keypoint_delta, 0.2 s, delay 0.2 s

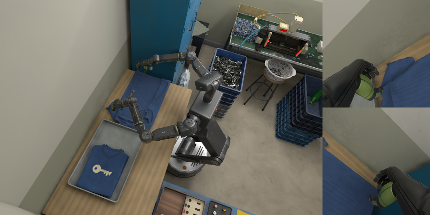R -43 1561 1388, -12 99 4, -96 -13 25, 40, tips 15 19 124, 21 74 125, 4 75 125, -13 75 122, -27 77 110. L -211 1554 958, -9 100 2, 97 9 -25, 36, tips 15 -21 124, 21 -72 125, 4 -73 125, -13 -73 122, -28 -74 109. Base. Camera 2490, 8 84 53, 100 -9 0

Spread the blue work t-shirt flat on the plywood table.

R500500500504501499496499501t500499500i500500500m500500500r500500500l500500500 L500500500504501499495500501t500500500l500500500 B509505493
